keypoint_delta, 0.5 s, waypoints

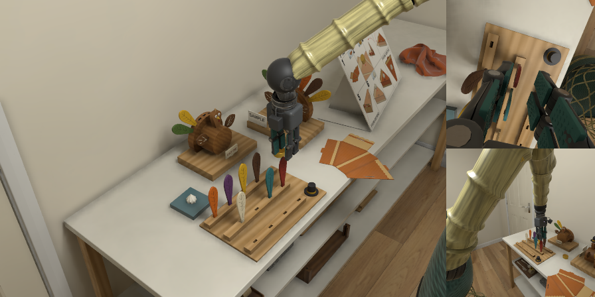R 136 807 1069, 5 100 5, 75 0 -66, 31. Base. Camera 966, -3 60 80, 100 4 0

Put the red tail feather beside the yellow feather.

R502544503499499499499499499 B500500500
